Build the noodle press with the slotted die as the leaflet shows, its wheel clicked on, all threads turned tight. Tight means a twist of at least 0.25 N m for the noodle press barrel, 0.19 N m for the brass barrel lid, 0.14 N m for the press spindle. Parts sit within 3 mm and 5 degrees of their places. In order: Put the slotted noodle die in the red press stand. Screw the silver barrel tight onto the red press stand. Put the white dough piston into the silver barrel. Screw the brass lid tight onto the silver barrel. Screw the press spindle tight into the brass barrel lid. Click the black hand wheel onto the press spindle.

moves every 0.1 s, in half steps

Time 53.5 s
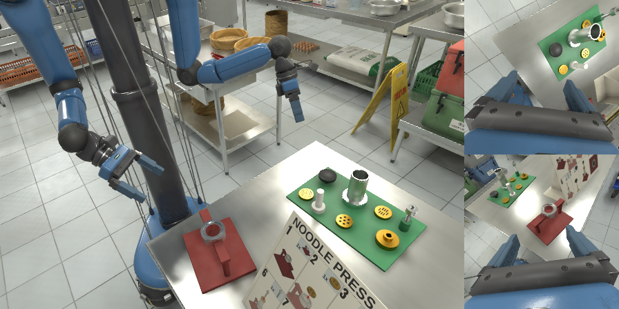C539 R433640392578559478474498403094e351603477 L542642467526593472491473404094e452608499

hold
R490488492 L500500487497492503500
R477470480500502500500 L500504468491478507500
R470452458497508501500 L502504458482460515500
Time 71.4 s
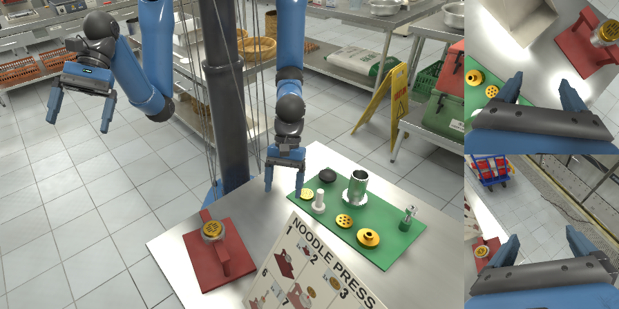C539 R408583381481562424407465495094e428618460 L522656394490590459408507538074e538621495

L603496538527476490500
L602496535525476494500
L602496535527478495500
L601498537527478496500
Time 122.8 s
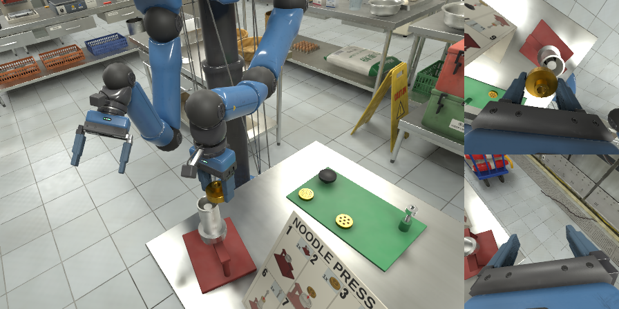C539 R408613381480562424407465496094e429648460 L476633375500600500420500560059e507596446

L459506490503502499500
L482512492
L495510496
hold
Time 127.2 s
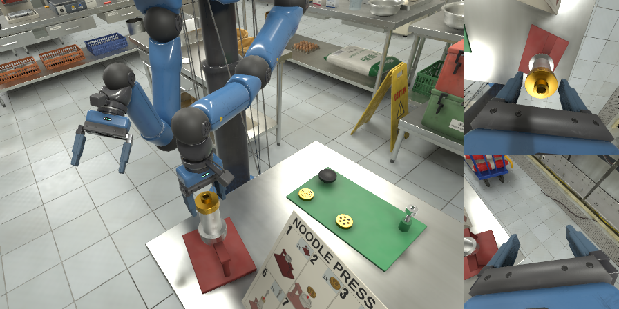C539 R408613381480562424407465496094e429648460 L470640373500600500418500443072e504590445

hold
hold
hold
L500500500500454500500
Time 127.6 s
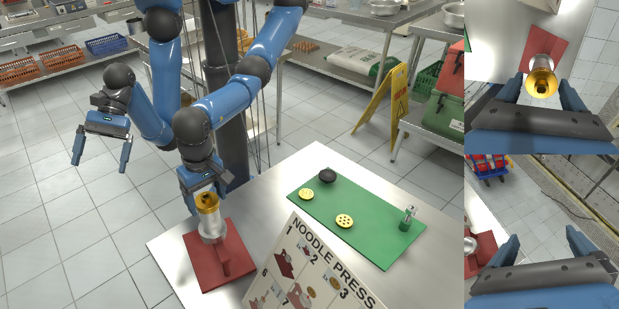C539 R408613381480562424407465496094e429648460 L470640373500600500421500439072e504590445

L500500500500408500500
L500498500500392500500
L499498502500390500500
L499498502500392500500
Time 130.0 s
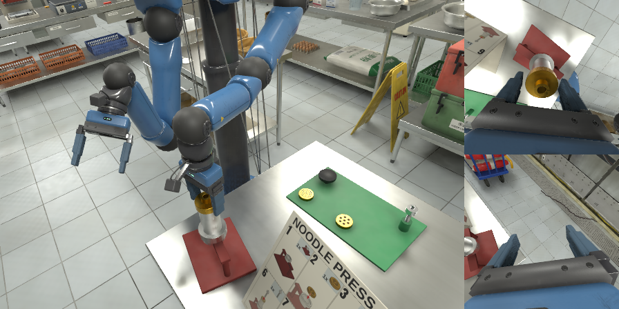C539 R408613381480562424407465496094e429648460 L470640374500600500423500564072e504591446

L497498501500480500500
L499500502
L500500500500500500477
hold
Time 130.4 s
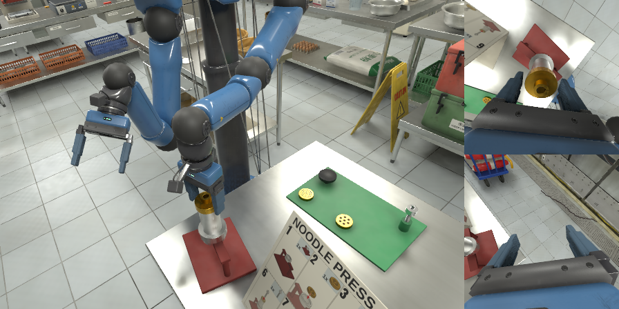C539 R408613381480562424407465496094e429648460 L470640374500600500420500560072e504590446

hold
hold
hold
hold
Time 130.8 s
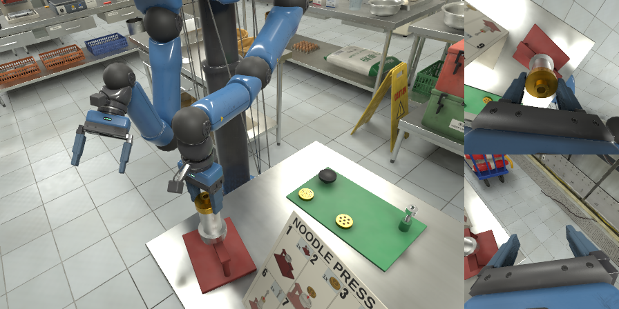C539 R408613381480562424407465496094e429648460 L470640373500600499420500560060e504590446

hold
hold
L499498502500546500500
L499498502500594500500
L499498502500608500500
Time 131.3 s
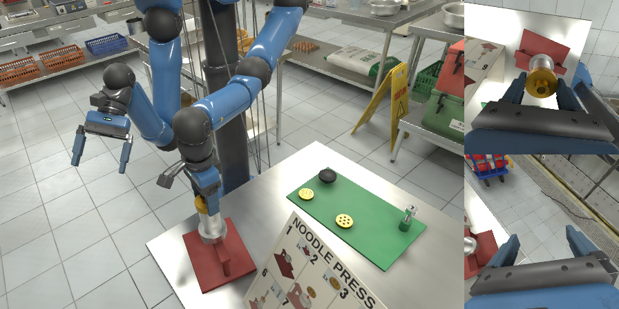C539 R408613381480562424407465496094e429648460 L470640374499600500455500589060e504590446

L500498500500608500500
L500498500500608500500
L500498500500610500500
L500498500500610500500
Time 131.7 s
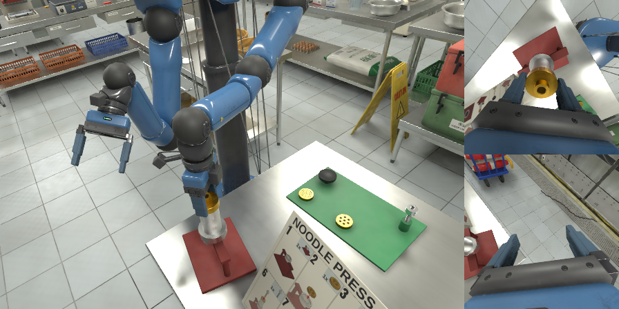C539 R408613382480562424407465496094e429648460 L470640374499600500536500593060e504590445

L500498500500608500500
L500498500500608500500
L500498500500608500500
L500498500500610500500
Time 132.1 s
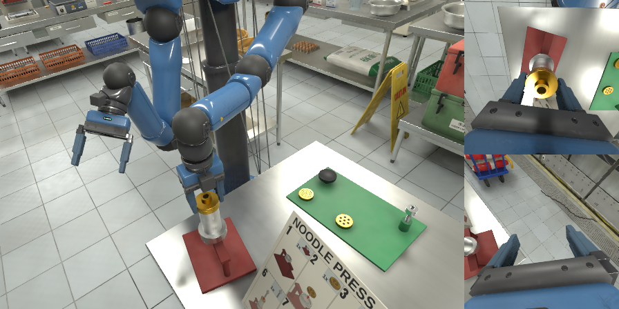C539 R408613382480562424407465496094e429648460 L470640374500600501594500535060e504589445

L500498500500610500500
L500498500500608500500
L498498499500608500500
L498498499500610500500
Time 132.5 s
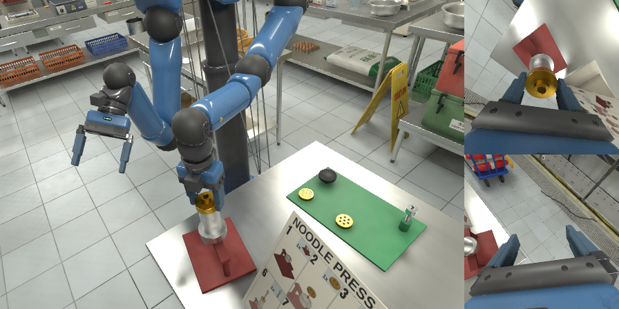C539 R408613381480562424407465496094e429648460 L470640374500600501589500454060e504589445

L498498499500610500500
L498498499500608500500
L498498499500608500500
L498498499500608500500
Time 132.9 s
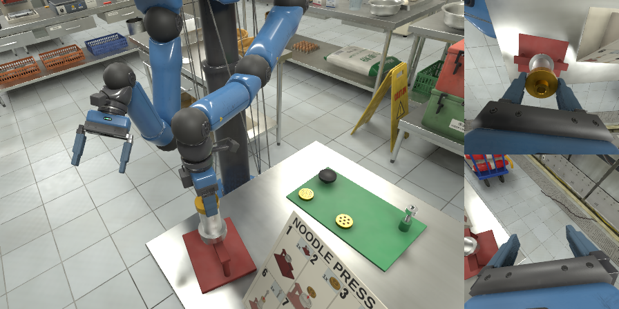C539 R408613381480562424407465496094e429648460 L470640374501600500526500403060e504589445

L498498499500610500500
L498498499500610500500
L497498501500610500500
L497498501500608500500
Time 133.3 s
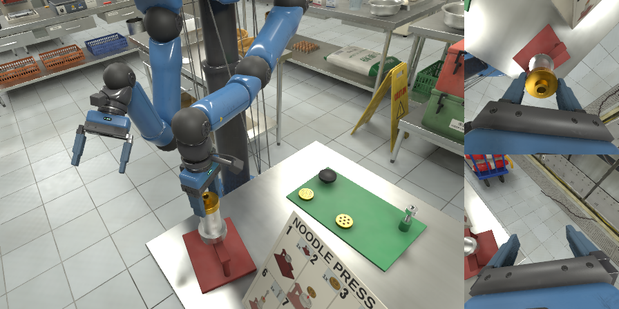C539 R408613381480562424407465496094e429648460 L470641374501600500445500417060e504590446

L497498501500600500513
L497498501500562500500
L497498501500522500500
hold
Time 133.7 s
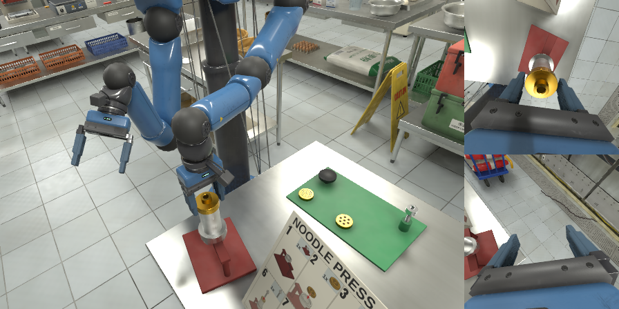C539 R408613381480562424407465496094e429648460 L470640373500600499418500443072e504590446

hold
hold
L502500501
hold
hold
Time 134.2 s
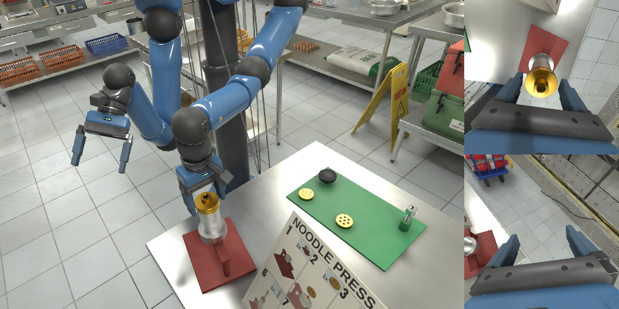C539 R408613381480562424407465496094e429648460 L470640374500600499418500443073e504590446

hold
L500500500500454500500
L500500500500408500500
L499498502500392500500
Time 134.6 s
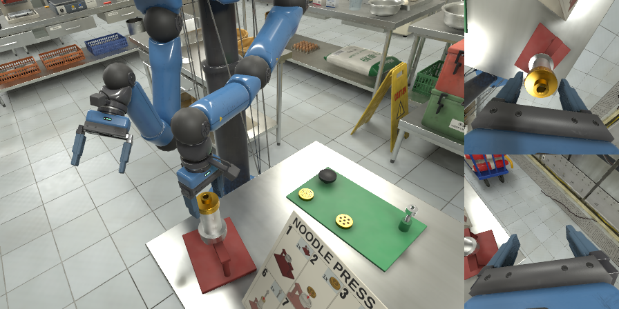C539 R408613381480562424407465496094e429648460 L470640373501600500442500419073e504590446

L499498502500390500500
L500500500500392500500
L502500501500392500500
L502498501500392500500
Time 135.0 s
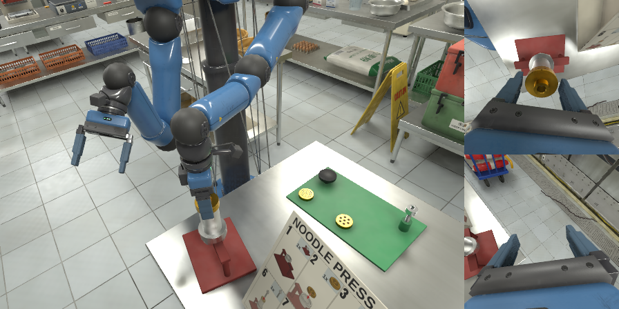C539 R408613381480562424407465496094e429648460 L470640374501600500522500402073e504589445

L500498500500390500500
L500498500499390502500
L499500502499392502500
L499500502500392500500
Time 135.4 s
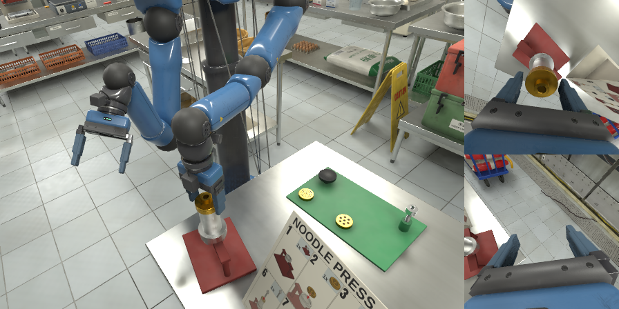C539 R408613381480562424407465496094e429648460 L470640374500600500587500451073e504589445

L499500502500392500500
L500500500500392500500
L500500500500392500500
L500498500500392500500
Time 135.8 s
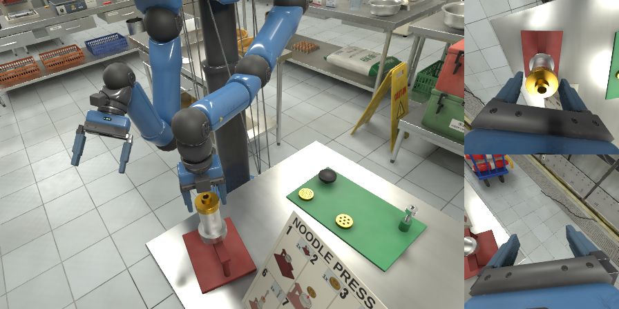C539 R408613381480562424407465496094e429648460 L470640374500600500595500532073e504589445

L500498500499392502500
L500498500499390502500
L499500502500390500500
L500500500500392500500
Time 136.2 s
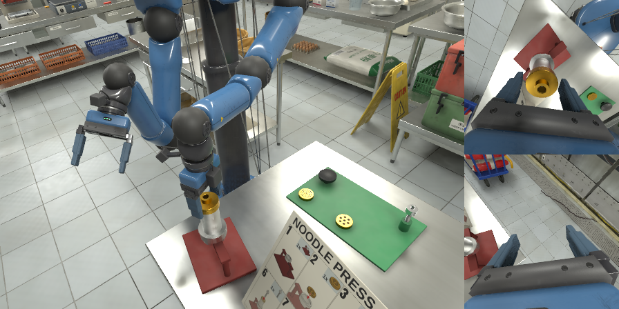C539 R408613381480562424407465496094e429648460 L470640374500600500539500592073e504590446

L500500500500392500500
L500500500500392500500
L500500500500392500500
L500500500500392500500
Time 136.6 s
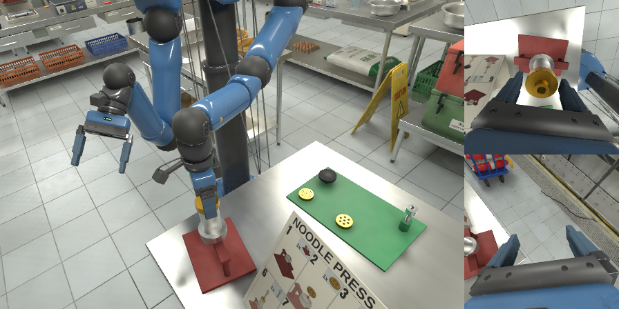C539 R408613381480562424407465496094e429648460 L470640374500600500459500591073e504590446

L500498500500398500500
L499498502500438500500
L501500503500480500500
hold
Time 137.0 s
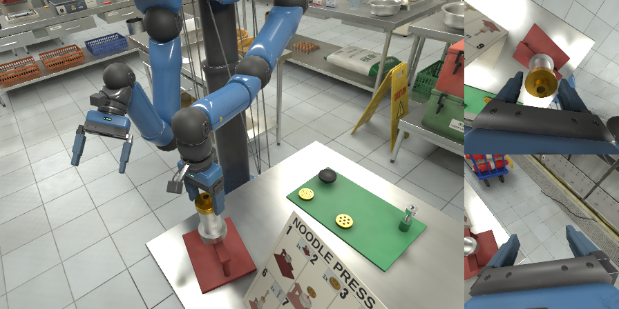C539 R408613381480562424407465496094e429648460 L470640374500600500421500561073e504590446

L500498500500500500477
L500498500
hold
hold
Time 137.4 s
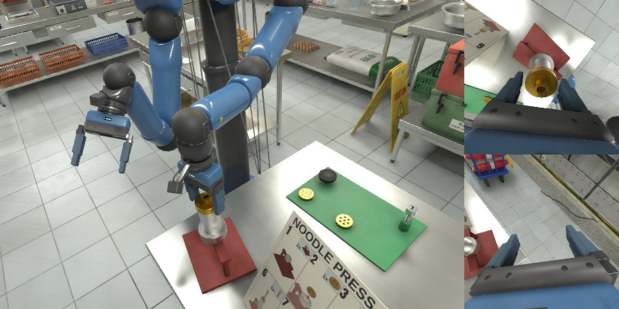C539 R408613381480562424407465496094e429648460 L470640374500600500421500561073e504590446

hold
hold
hold
hold
L500500500500546500500
